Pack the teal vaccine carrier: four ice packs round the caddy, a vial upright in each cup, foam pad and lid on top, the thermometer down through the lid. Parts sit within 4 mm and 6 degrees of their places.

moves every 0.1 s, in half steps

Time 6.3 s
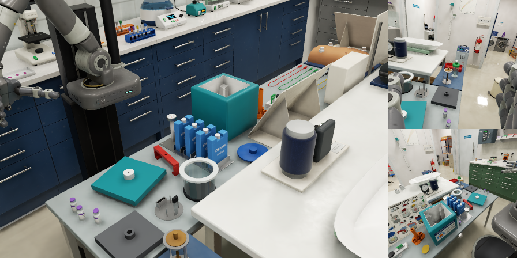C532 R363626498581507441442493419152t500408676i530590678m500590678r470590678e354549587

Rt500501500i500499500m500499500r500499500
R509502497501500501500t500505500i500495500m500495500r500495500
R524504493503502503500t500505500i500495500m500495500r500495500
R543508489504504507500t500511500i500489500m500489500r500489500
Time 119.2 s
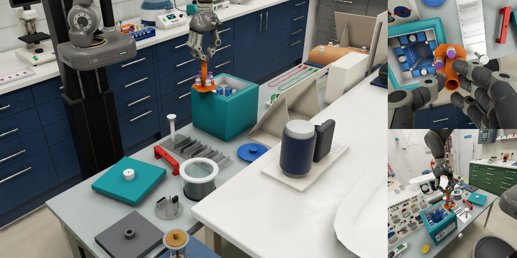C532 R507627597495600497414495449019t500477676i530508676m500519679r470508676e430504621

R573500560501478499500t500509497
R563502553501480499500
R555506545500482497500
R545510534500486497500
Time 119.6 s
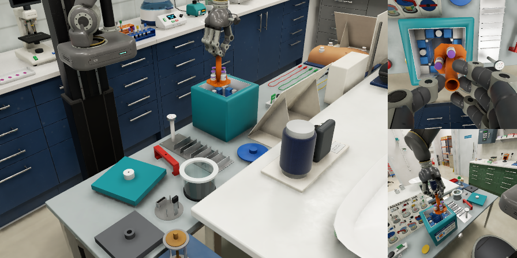C532 R521628608496600497423495436019t500477676i530508676m500519679r470508676e439510624

R534512529501490499500
R524510519501494499500
R514506511501496499500
R506502506
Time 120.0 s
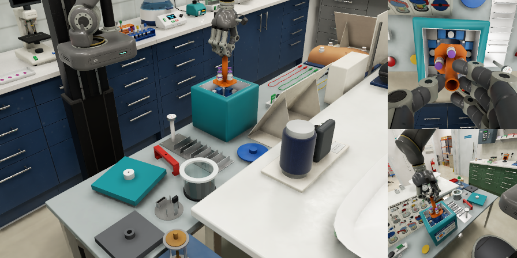C532 R527630613496600497427496432019t500477676i530508676m500519679r470508676e444514625

hold
hold
hold
hold
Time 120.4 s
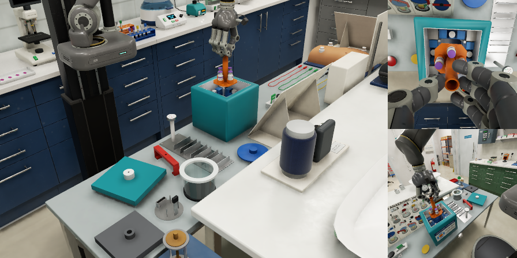C532 R528630613497600498427496432019t500477676i530508676m500519679r470508676e444514625

R499498499
hold
R499498499
hold
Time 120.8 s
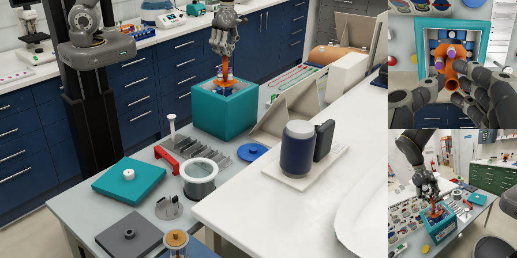C532 R527630613497600498427496432019t500477676i530508676m500519679r470508676e443513625

hold
R499510499
R497522497499498499500
R497532497
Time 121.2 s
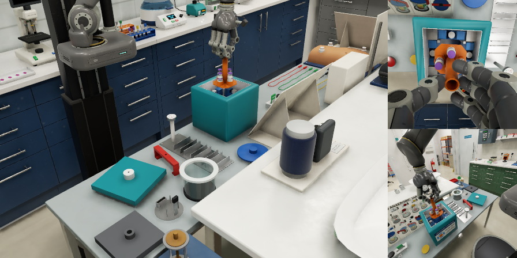C532 R527632613497600497427496431019t500477676i530508676m500519679r470508676e444514625

R499536499
R499536499
R500534497500498500500
R499528499
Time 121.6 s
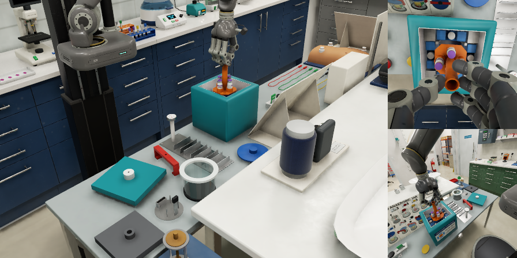C532 R527641612497600497428496431019t500477676i530508676m500519679r470508676e448517626

R499526499500500500500
R499526499
R500528500
R500538500
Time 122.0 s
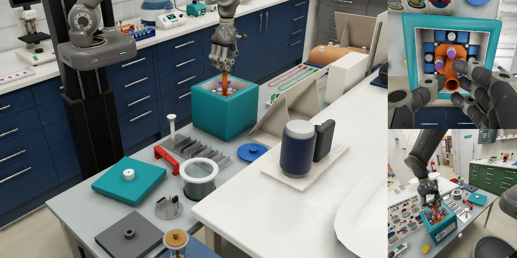C532 R527647612497600497428496431019t500477676i530508676m500519679r470508676e450519626

R499550499
R499560499
R499566501
R500570500
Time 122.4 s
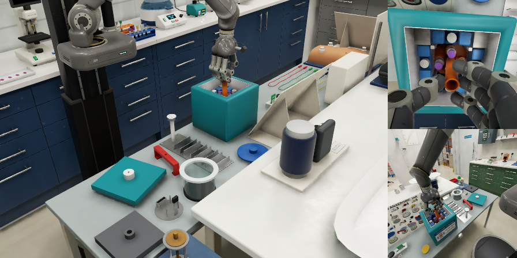C532 R527660612497600497428495431019t500477676i530508676m500519679r470508676e456525626

R500570500
R500564500
R499556499
R499542499
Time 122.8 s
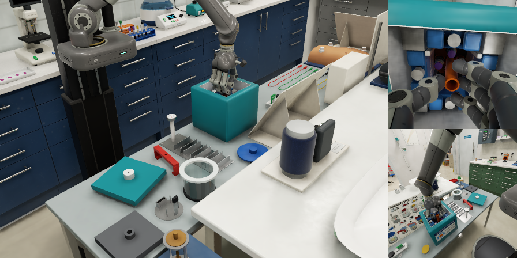C532 R527675612497600497428495431019t500477676i530508676m500519679r470508676e463533626

R499530499
R500518500
R500510500
hold
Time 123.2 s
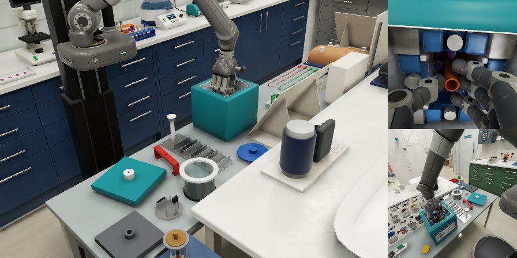C532 R527680612497600497428496431019t500477676i530508676m500519679r470508676e465536626

hold
hold
Rt500505498m500492497
Rt500501500m500499500
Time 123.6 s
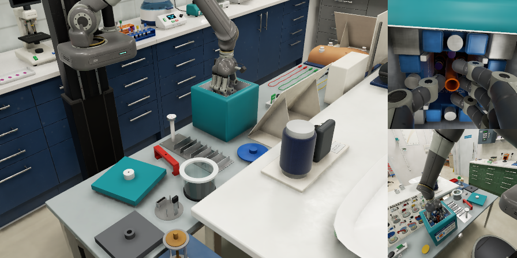C532 R527680612497600497428496431019t500477676i530508676m500519679r470508676e465536626

Rt500498500i500502500m500501500r500502500
R497498500t500497500i500503500m500502500r500503500
Rt500496499i500505500m500503499r500505500
R500498500t500494499i500512501m500506499r500511501
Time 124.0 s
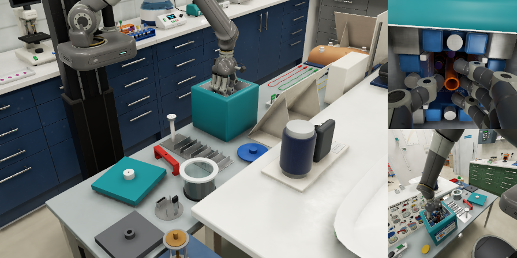C532 R527680612497600497428496431024t500474676i530511676m500522679r470511676e465536626

Ri500512501m500504499r500512501
Rt500499500i500510502r500510502
R499498499t500502500m500500499
R499484499i500503501m500499500r500503501
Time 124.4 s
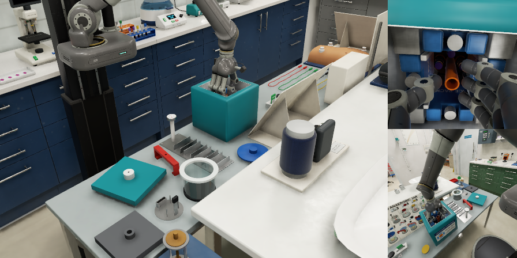C532 R527679612497600497428496431031t500471676i530523678m500525678r470523678e465536626

R500466500m500499500
R499444501
R499428499t500496500i500505500m500504500r500505500
R497422494t500494500i500507500m500506500r500507500
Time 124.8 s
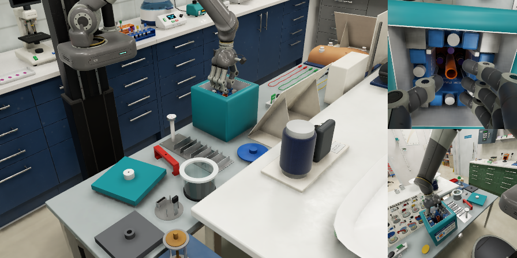C532 R527668612498600497428496431030t500472676i530525678m500525678r470525678e460529626

R494424489500500497500t500496500i500504500m500504500r500504500
R486442477500500494500t500495500i500505500m500505500r500505500
R478462460500500492500
R468486439497500486500
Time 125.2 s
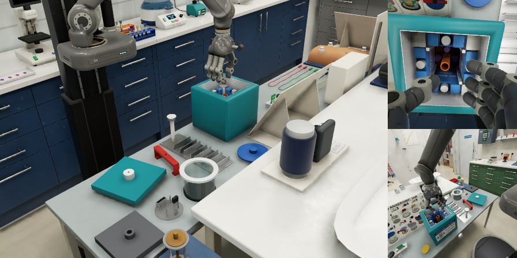C532 R524655607502600497428499431041t500467676i530531678m500531678r470531678e451520624

R460506425496500482500
R453518415495500480500
R450522406493500479500
R449524405492500480500
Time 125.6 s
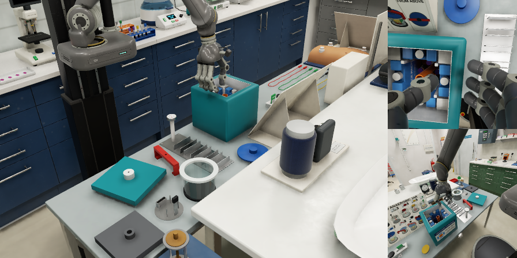C532 R515658588517598493429507430044t500465676i530532678m500532678r470532678e444514615

R449522407489500480500
R449524407487502481500
R450524406487502484500
R450524406486502489500
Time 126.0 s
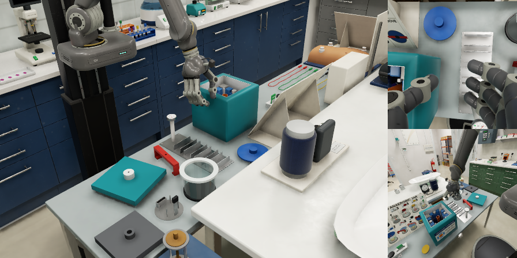C532 R504663568530594484429511430044t500465676i530532678m500532678r470532678e439512601

R452524407486502491500
R452524407486502494500
R450524406487502496500e496518445
R453524406487502498500e498520449
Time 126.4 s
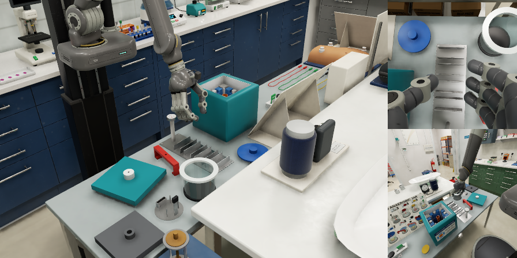C532 R493668547534590474429507430044t500465676i530532678m500532678r470532678e438515588

R453524406487502501500e499522450
R453524406489502503500e499524450
R453524406490502504500e496524450
R452522405493502507500e492524449
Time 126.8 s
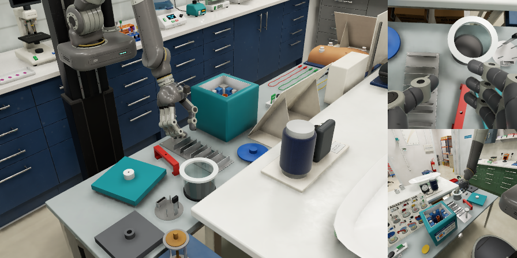C532 R482674526532589466428500430044t500465676i530532678m500532678r470532678e436520576

R452522405497502508500e488526448
R452522405498502510500e482528445
R453522406500502511500
R454522405504502513500
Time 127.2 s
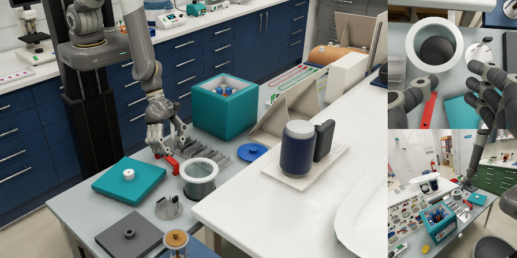C532 R471679505525590465428493431044t500465676i530532678m500532678r470532678e432526564

R453522403505502514500
R453522403508500514500
R454522405510500513500
R453522403513502513500
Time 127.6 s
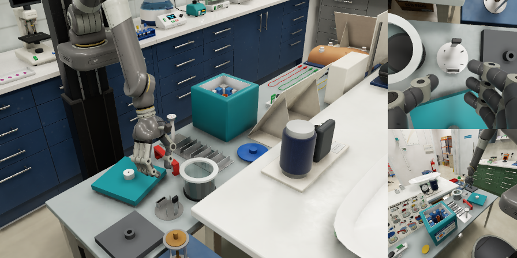C532 R460684484515595471428490431044t500465676i530532678m500532678r470532678e423535549

R453522403515500513500
R455522402517500512500
R453522403518500510500
R459520412518500507500e461586446
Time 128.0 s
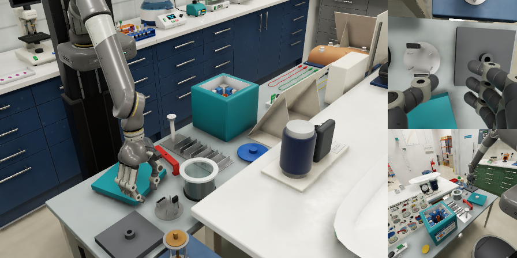C532 R449689463506599484429493430044t500465676i530532678m500532678r470532678e413551535

R464518420515500507500e475590454
R467520429515500507500
R472524440513500504500
R478528452510500504500
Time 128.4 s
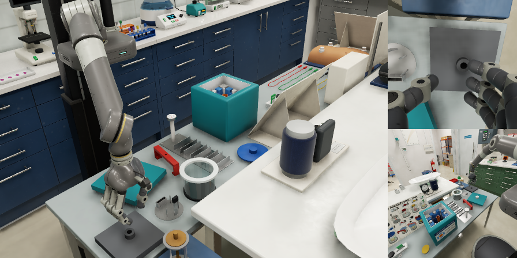C532 R442694447501600497429499429044t500465676i530532678m500532678r470532678e409572527

R485526467506500503500
R493522484
R496510493500500500500
hold
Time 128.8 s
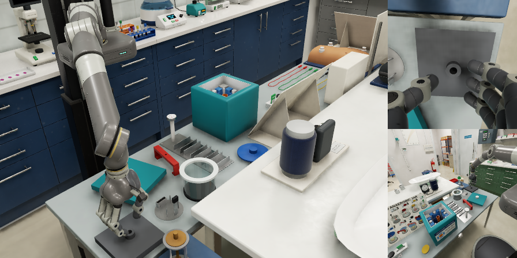C532 R439699443500600500429500429044t500465676i530532678m500532678r470532678e409584525

R501500499
hold
hold
hold
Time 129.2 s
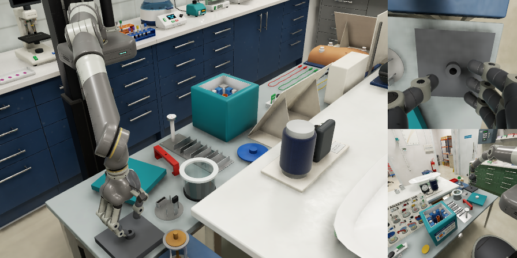C532 R439699443500600500429500429044t500465676i530532678m500532678r470532678e409584525

R500510500
R500524500
R500536500
R500540500
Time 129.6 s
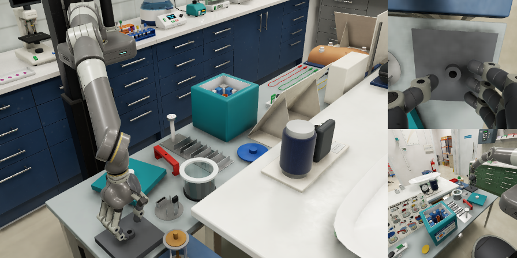C532 R439703443500600500429500429044t500465676i530532678m500532678r470532678e410589525

R500536500
R500528500t500504500i500496500m500495500r500496500
R500518500t500505500i500495500m500494500r500495500
R500510500t500505500i500495500r500495500
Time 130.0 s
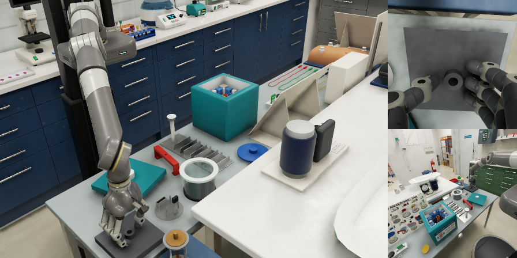C532 R439710443500600500429500429038t500468676i530530678m500529678r470530678e410595525

R501502499t500505500i500495500m500494500r500495500
Rt500505500i500495500m500495500r500495500
Rt500505500
Rt500506498i500498499m500496499r500497499
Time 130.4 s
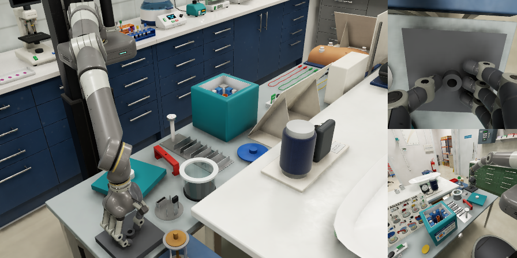C532 R440710443500600500429500429029t500472676i530524678m500525679r470524678e410595525

Rt500513495i500495498m500492497r500495498
Rt500517493i500493497m500490496r500493497
R500498500t500513495i500495498m500491497r500495498
R499484501t500512496i500496499m500488497r500496499
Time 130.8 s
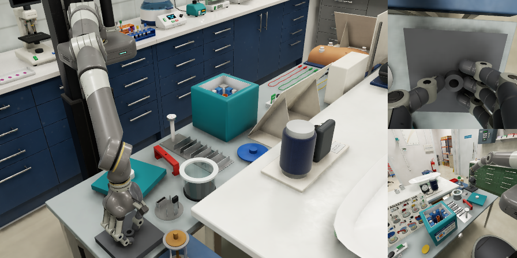C532 R440710443500600500429500429026t500477674i530518675m500526678r470518675e410595525

R500468503t500510497r500499500
R501446504t500509498i500499501
R507432513t500507498m500486496r500500501
R515430530i500501501m500489497
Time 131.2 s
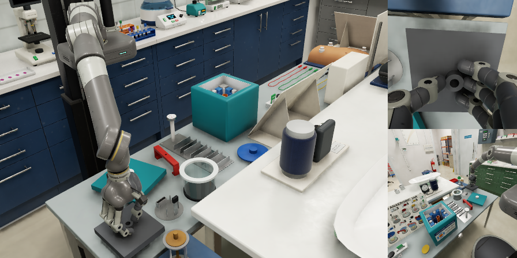C532 R440700444500600500429500429025t500478675i530517676m500526678r470517676e410583525

R523436550t500505499m500490498r500501501
R533442568t500503500i500502501m500491499r500502501
R543448581t500501500i500503501m500492498r500503501e511404531
R546458590501502501500t500501500i500503501m500493498e514416534
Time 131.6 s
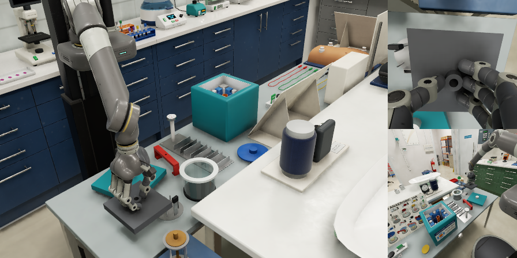C532 R447687458500600499429500429025t500476676i530518677m500525679r470519677e412560531

R546468592t500501500i500503501r500503501
R547472594t500501500m500495499
R547472594t500500499m500496499
R547472594i500502500
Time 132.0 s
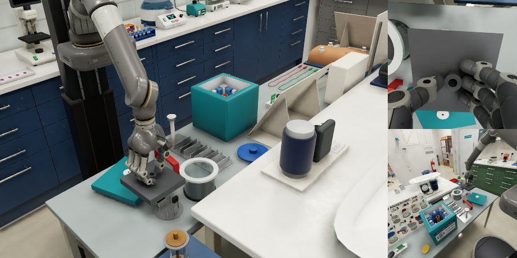C532 R458680478500600499429499430026t500475676i530521678m500524679r470521678e417544540

R547472594r500501500
R547472594t500501500i500501500
R547472594t500504500i500499500m500495499r500499500
R547472594t500507498i500497499m500494498r500498499e519458545
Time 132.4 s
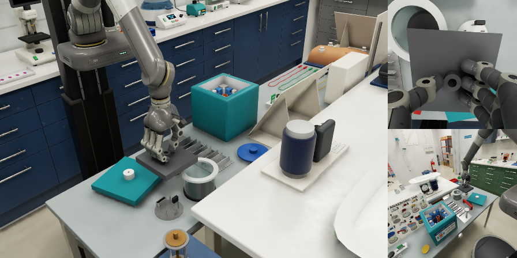C532 R469674499500600499429499430026t500474676i530522678m500523678r470522678e423533551

R547472594e516462545
R546472592t500505499
R546472592500502500500t500503499i500500501m500495498
R547472594t500502500m500495499r500500501
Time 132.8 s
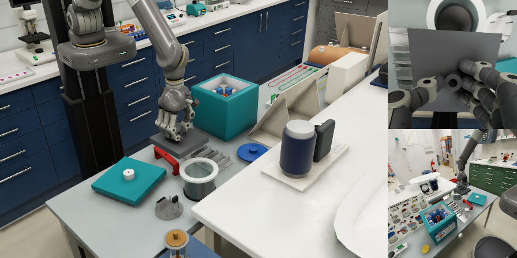C532 R479668520500600499428499430025t500476676i530520677m500524678r470520677e428525562

R547472594r500501501
R547472594t500501500i500501500
R547472594m500496499r500501500
R547472594t500501500
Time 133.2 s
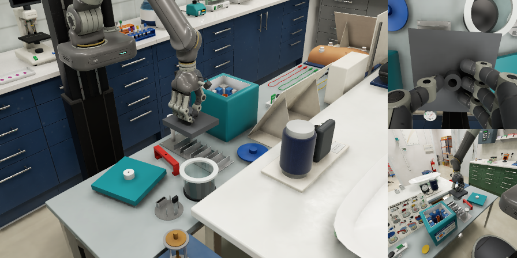C532 R490662540500600499428499431025t500475676i530521678m500524679r470521678e433519574

R546472592i500501500r500501500e512484541
R546472592503500500500m500497499
R546474592
R548476595t500501499
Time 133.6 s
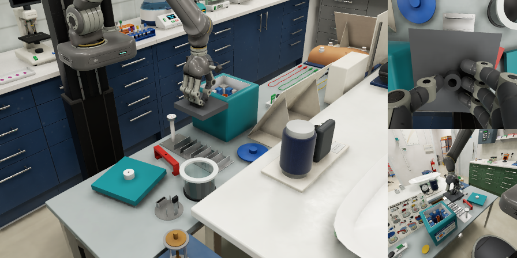C532 R500656561500600500428500431026t500474676i530522678m500523679r470521678e435515584

R548480595r500501500
R548484595
R547488594500502500500t500501500
R547488597t500503500m500496499r500499500
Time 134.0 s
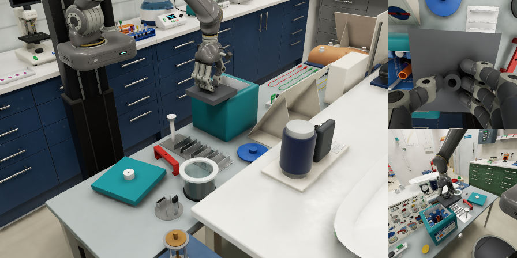C532 R511652582500600500427500431026t500474676i530522678m500523678r470522678e440515594

R547488597t500504499i500499500e524508536
R546490592e525512531
R543494587t500503499
R537504575t500502499
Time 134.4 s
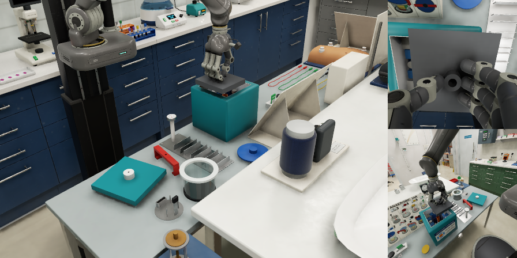C532 R522650602500600499427500432025t500475676i530521678m500523679r470521678e446517603

R529514561t500501500i500501500m500497499
R519520540r500501500
R511522523
R506512509
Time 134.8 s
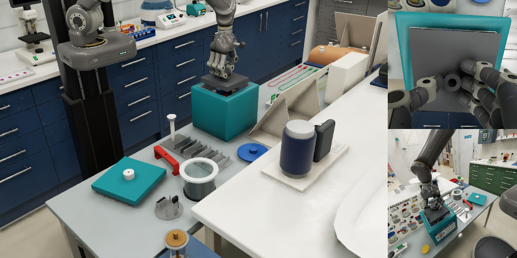C532 R527654612500600499427499431026t500474676i530522678m500523678r470522678e451521607

hold
R499500499
hold
hold
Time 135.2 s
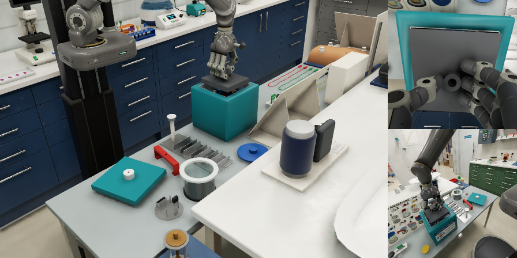C532 R527654613500600500427500431026t500474676i530522678m500523678r470522678e452521607

hold
R500506500
R497512500
R497520500
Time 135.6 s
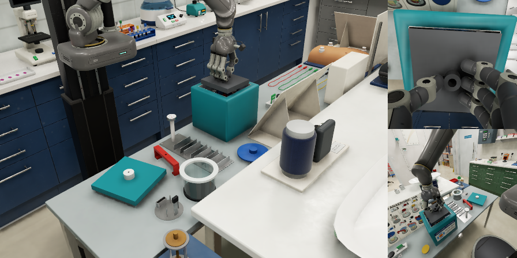C532 R527656613500600500427500431026t500474676i530522678m500523678r470522678e452522607

R500524500
R500530500
R500536500
R499538499
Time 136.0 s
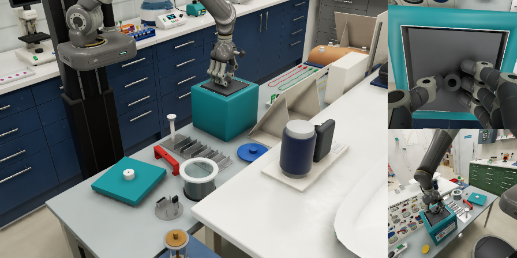C532 R527664613500600500427500431026t500474676i530522678m500523678r470522678e456525607

R500532500
R500522500
R500514500
hold
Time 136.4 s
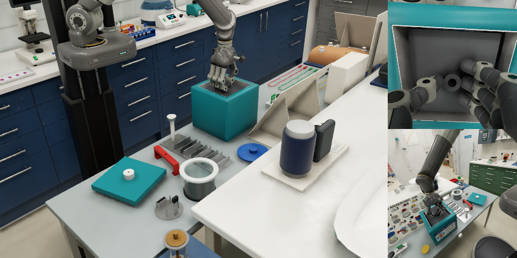C532 R527668613500600500427500431026t500474676i530522678m500523678r470522678e458528607

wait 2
Rt500501500m500499500
R500498500t500501500m500500501
Rt500498500i500502500m500502500r500502500
Rt500497500i500503500m500503500r500503500
Rt500495500i500505500m500504499r500505500
Rt500493499i500508500m500507499r500508500
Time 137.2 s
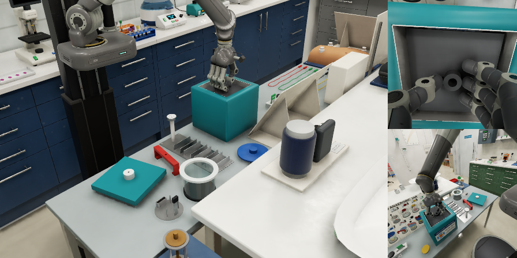C532 R527668613500600500427500431032t500472676i530524678m500526679r470525678e458528607

Ri500507500
Rt500496500m500504500
R500492500t500495500i500506500m500505500r500506500
R499478499t500494500i500507500m500506500r500507500
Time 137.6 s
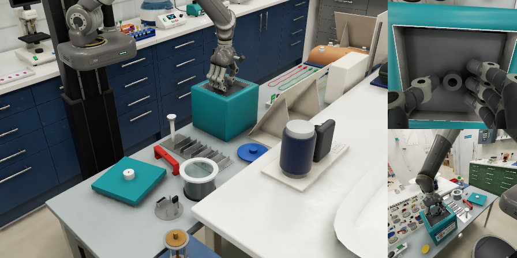C532 R527667613500600500427500431043t500466676i530532678m500532678r470532678e458528607

R494464497t500494500
R489450491500498497500e468468490
R482450481499498493500
R468464467500498489500
